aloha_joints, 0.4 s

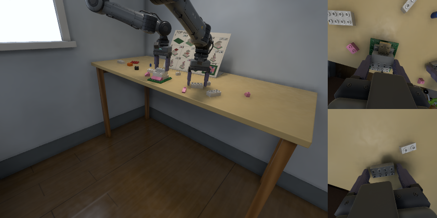R joints -24 6 -2 92 -14 -68 -23, 251 -256 763, 0 0 -100, 64 -77 0, 78. L joints -9 3 -57 86 25 -78 42, 213 -31 808, 0 0 -100, 18 -98 0, 62. Torso joints 614. Base. Camera -490 -669 1026, 67 58 -46, 67 -74 5
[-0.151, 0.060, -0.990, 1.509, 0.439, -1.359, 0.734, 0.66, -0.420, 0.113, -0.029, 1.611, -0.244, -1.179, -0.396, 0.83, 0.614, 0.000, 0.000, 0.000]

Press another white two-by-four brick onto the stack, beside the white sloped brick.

[-0.153, 0.059, -0.986, 1.507, 0.436, -1.356, 0.732, 0.77, -0.416, 0.118, -0.039, 1.609, -0.235, -1.185, -0.394, 0.25, 0.614, 0.000, 0.000, 0.000]
